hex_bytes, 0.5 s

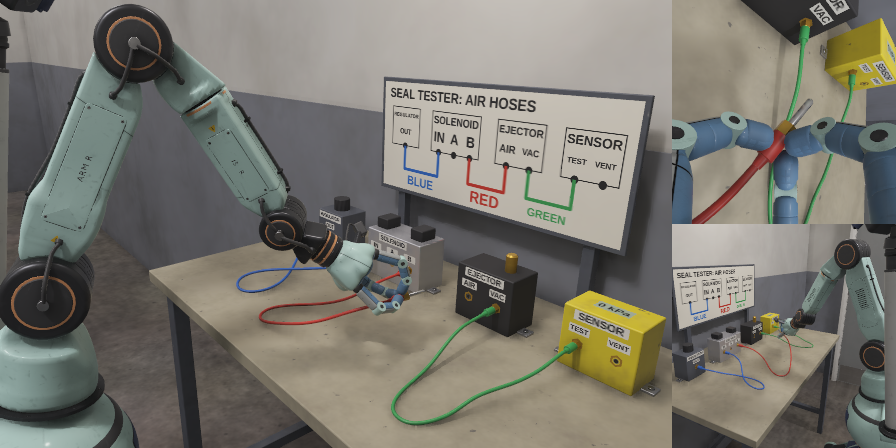R 116 433 879, 82 57 5, 35 -42 -84, 10, tips 0 -17 132, 8 5 131, -10 8 131. Base. Camera 1388, 0 32 95, 100 0 0

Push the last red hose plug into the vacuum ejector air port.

91F72EA0FB428E756BFFF8008008008008008008017F37F8800800800
